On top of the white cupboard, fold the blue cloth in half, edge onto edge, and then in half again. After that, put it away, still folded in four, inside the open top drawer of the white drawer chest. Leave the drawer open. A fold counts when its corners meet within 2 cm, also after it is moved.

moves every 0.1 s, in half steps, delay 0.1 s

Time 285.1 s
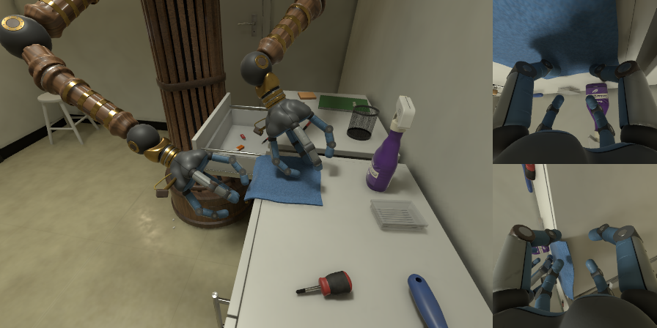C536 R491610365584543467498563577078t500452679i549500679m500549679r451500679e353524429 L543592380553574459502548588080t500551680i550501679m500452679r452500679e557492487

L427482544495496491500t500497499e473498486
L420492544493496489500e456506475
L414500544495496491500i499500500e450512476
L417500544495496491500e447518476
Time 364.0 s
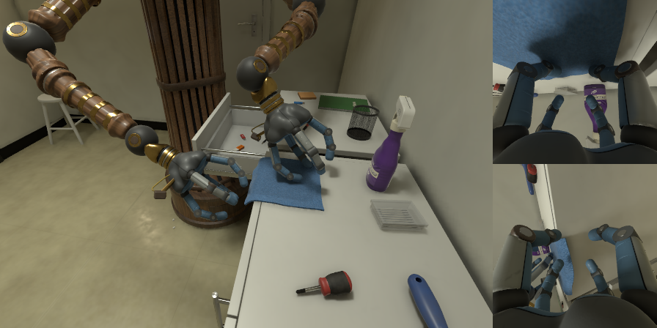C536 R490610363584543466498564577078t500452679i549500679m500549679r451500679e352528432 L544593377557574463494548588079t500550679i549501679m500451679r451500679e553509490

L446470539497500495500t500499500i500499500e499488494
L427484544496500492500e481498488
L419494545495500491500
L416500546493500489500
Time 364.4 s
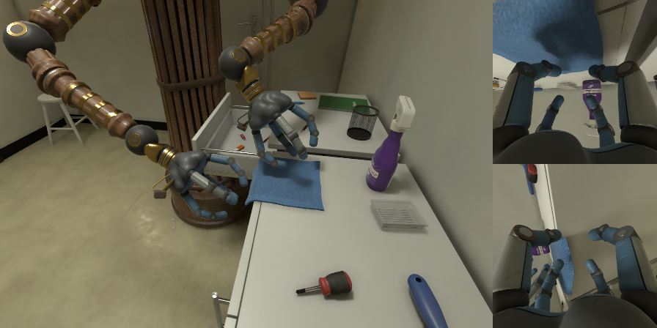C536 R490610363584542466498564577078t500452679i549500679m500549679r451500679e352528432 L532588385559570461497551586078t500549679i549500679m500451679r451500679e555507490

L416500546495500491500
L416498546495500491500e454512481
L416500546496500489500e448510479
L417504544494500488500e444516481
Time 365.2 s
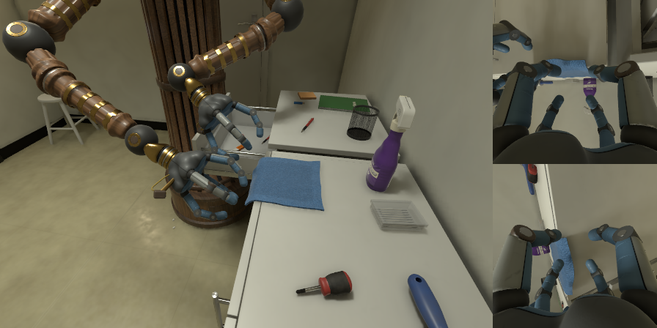C536 R490610363584542466498564577078t500452679i549500679m500549679r451500679e352528432 L499595402570554453507560580078t500549679i549500679m500451679r451500679e535515484

L495562496491500485500e441540504
L500548497492500491500e455532505
L499534502495502493500
L500514503
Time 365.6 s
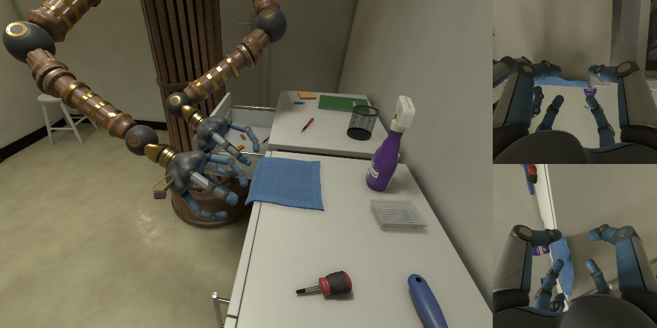C536 R490610363584543466498564577078t500452679i549500679m500549679r451500679e352528432 L498607401575543450513564576078t500549679i549500679m500451679r451500679e522524485

L500504503498500499500
L502498501
hold
hold
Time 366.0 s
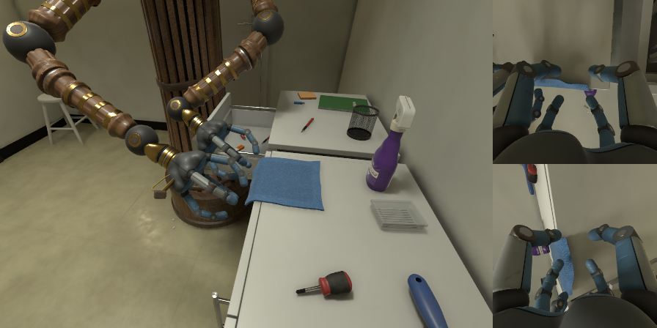C536 R490610363584543466498564577078t500452679i549500679m500549679r451500679e352528432 L498609401576542450514564575078t500549679i549500679m500451679r451500679e520526486

hold
R517496498t500506500i495500500m500494500r505500500 L518496496t500494500i495500500m500505500r506500500
R533496490 L533496490
R541494489t500506500i494500500m500494500r505500500 L540494488t500494500i494500500m500505500r506500500
R540490488t500506500i494500500m500494500r505500500 L540492491500500503500t500494500i494500500m500505500r506500500
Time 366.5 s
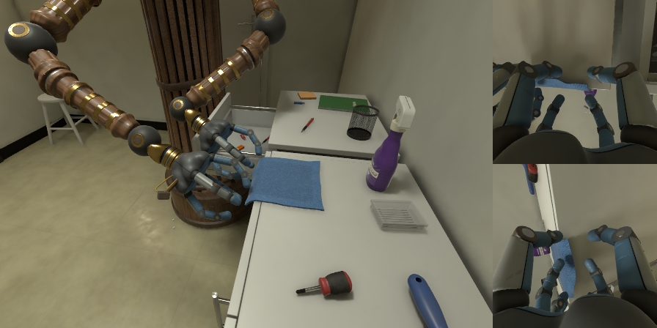C536 R494610362584543466498564577069t500456679i545500679m500545679r455500679e355528430 L502608399576542450514564575070t500544679i545500679m500455679r455500679e522525486

R531484494500500503500t500506500i494500500m500494500r505500500 L531484494502500504500t500494500i494500500m500505500r506500500
R518478499502500507500t500506500i494500500m500494500r505500500 L520480498503500505500t500494500i494500500m500505500r506500500
R509482502t500506500i494500500m500494500r505500500 L509484502t500494500i494500500m500505500r506500500
Rt500506500i494500500m500494500r505500500 Lt500494500i494500500m500505500r506500500
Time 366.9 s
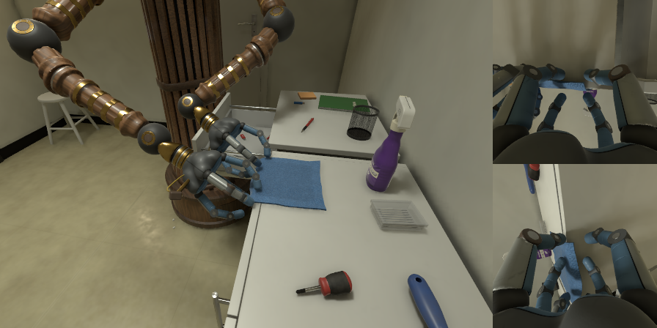C536 R500607360583545467497563577055t500464679i538500679m500538679r460500679e361525426 L508606397574545450513563576057t500537679i539500679m500460679r462500679e529523486

Rt500506500i494500500m500494500r505500500 Lt500494500i494500500m500505500r506500500
Rt500506500i494500500m500494500r505500500 L503498500t500494500i494500500m500505500r506500500
Rt500506500i494500500m500494500r505500500 Lt500494500i494500500m500505500r506500500
R500498503t500506500i494500500m500494500r505500500 Lt500493500i494500500m500505500r506500500
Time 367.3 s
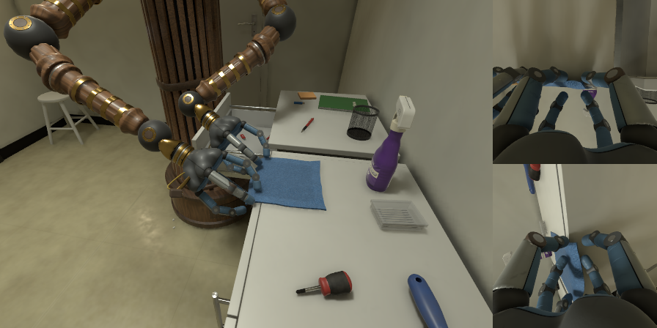C536 R501607360583545467496563577040t500471679i531500679m500531679r466500679e361524425 L509605397574545451512563576044t500530680i531500679m500466679r469500679e530522486

R499498502t500506500i494500500m500494500r505500500 Lt500493499i494500499m500506499r507500499
Rt500506500i494500500m500494500r505500500 Lt500493499i494500499m500506500r507500499
Rt500506499i494500499m500493499r505500499 Lt500493499i494500499m500505500r506500499
Rt500506499i493500499m500493499r506500499 Li495500500m500505500r505500500
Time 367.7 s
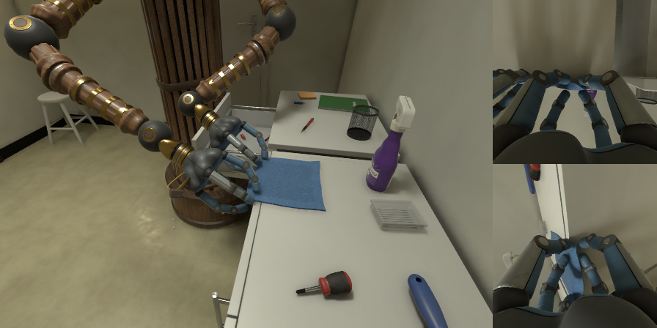C536 R501607360583545467496563577026t500479679i524500680m500524680r472500679e361524425 L509605397574545451512563576030t500522679i524500679m500473679r477500679e530522486

Rt500506500i494500500m500494500r506500500 Lt500495500i496500500m500505500r505500500
Rt500505500i495500500m500495500 Lt500495500i495500500m500505500r505500500
Rt500505500i495500500m500494500r506500500 Lt500495500i495500500m500506500r506500500
Rt500506500i494500500m500494500r503500499 Lt500494500i495500500m500506500r507500499
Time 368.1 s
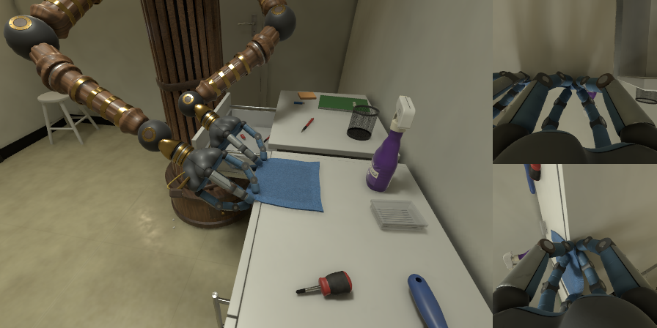C536 R501606360583545467496563577012t500486679i517500679m500517679r475500680e361524425 L508605397574545451512563576019t500517679i519500679m500478679r481500680e530522486

Rt500506499i494500499m500494499 Lt500494499i494500499m500507499r508501498
Rt500506499i492500499m500493499 Lt500493499i493500499m500509498r504501498
Rt500502498i497499498m500492500 Lt500492499i492499499m500509498
Rm500491501 Lt500492499i492499499m500509499
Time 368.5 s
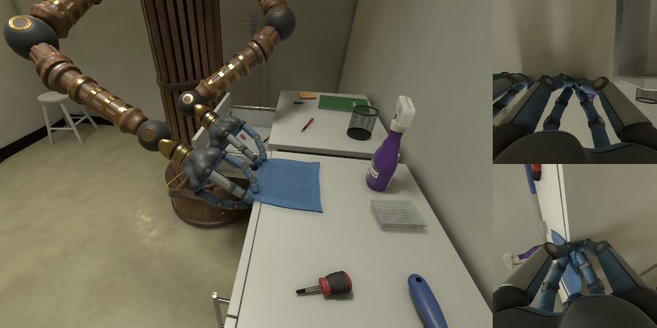C536 R500606360583545467496563577004t500489681i515502681m500512680r474499681e361524425 L508605397574545451512563576011t500512680i516501680m500482681r482497681e530522486

Rt500504498i494498497m500490498r504501498 Lt500492499i491499498m499509498
Rt500516492i477499488m500479485r520501489 Lt500490495i486500493m500513493r515503493
Rt500527483i462499474m500464469r536501477 Lt500477486i468500479m500531479r534503480
R502498501t500534475i454498461m500454455r544501467 L504496501t500467475i454500463m500545464r548503465
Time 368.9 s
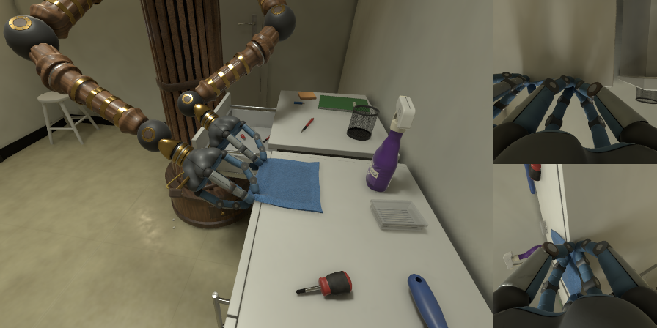C536 R500606360583545467496563577000t500490680i513502680m500509682r477499679e361524426 L508605397574545451512563576004t500508682i514500682m500485682r481497682e530522486

R492488504500500503500m500454458r542500469 L495484503500500500500t500464473i451500458m500548460r550503460e497490495
R477474507 L479472507502500501500t500465473e495482491
R453460511500500503500i458497464 L453462511t500468476i454501462m500545463r546503464e480484487
R429456516500500503500 L429460516502500501500t500473481i461501471m500539472r539503472e463490486
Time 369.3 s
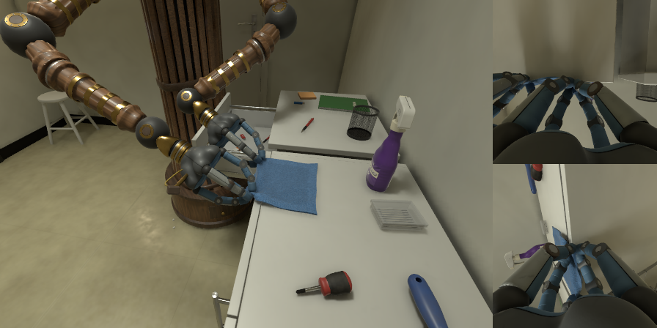C536 R499604360582546467496563577000t500492678i509504678m498510681r479501678e358522425 L507602398574546451512563577001t500507680i512499681m500486681r484497681e530520485

R414462519 L416466520t500479486i468501479m500531480r532503480e448494485
R408470519 L409472522t500482489i473500483m500527484r528503484e437498486
R408470519 L410470521m500527483e433500488
R420460518 L420460518t500481488r528503483e441490487
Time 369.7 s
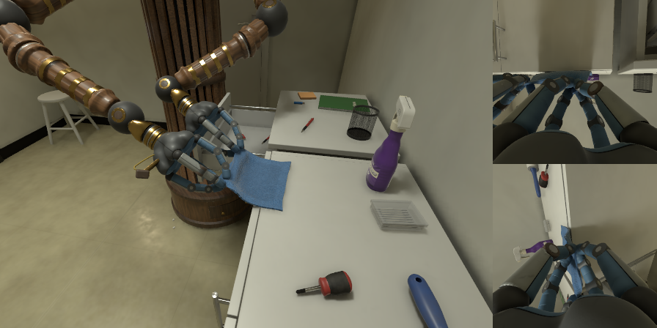C536 R481596364582547466495563577000t500492679i510504678m499510681r479501678e342512430 L488595401573547451512563577002t500507681i513500681m500486681r484497681e520518482

R453438511 L454440513e473476486
R491426505 L493428505e507466488
R542450495 L544452496t500479487i470500480m500529481r530503481e541474497
R580484486 L581486488t500476484i466500476m500533477r534503477e558488505
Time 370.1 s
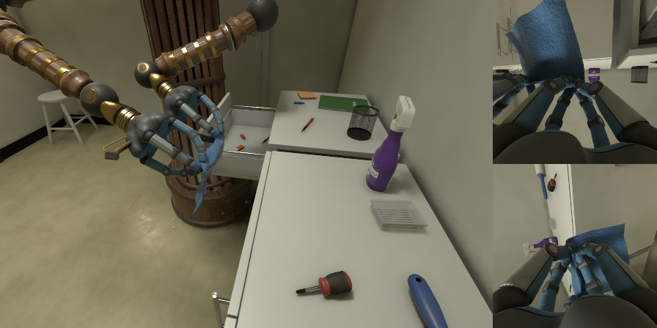C536 R470584366582547467495563578000t500493678i510504678m499511681r479501678e332500433 L478583404574547451512563577002t500508681i513500681m500486681r484497681e515513479

R598502483 L598506483t500473482i462500472m500537473r538503473e565492511
R596506481 L598508483t500476484i466500476m500533477r534503477e566492514
R592504483 L594506485t500473482i462500472m500537473r538503473e562494515
R591504485 L594506487t500470479i458500468m500541469r542503469e562492518
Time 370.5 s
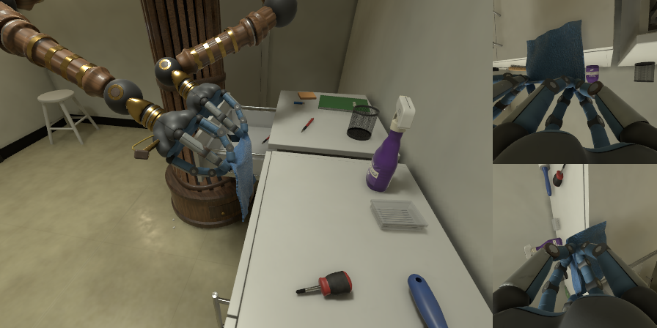C536 R489584362582547468495563578000t500493679i510504678m499511681r479501678e346504424 L497582399573547451512563577002t500507681i513500681m500486681r484497681e530511481

R594504485 L594504487t500467476i455500463m500544464r546503464e558494520
R595506486 L595506486t500465473i451500458m500547460r549503460e555494521
R594506485 L596506484e552492521
R595504483 L596504484e551492522
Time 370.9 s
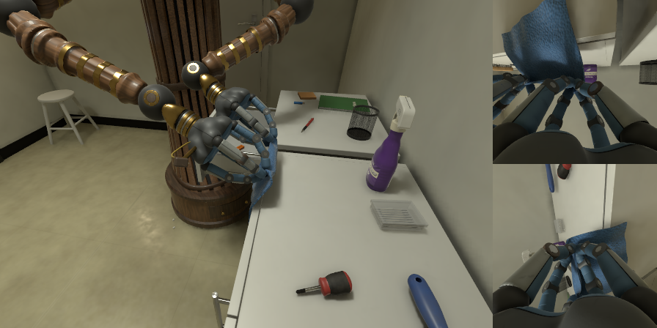C536 R510585358582547468495563578000t500493679i510504678m499510681r479501678e364509417 L518584395574547451512563577001t500507680i512500681m499486681r484497681e544509485

R592504483 L594504485e547492522
R585504486 L588506488e541494519
R561508490500502503500 L566510491500500503500e529498515
R535512494 L539514495502500504500
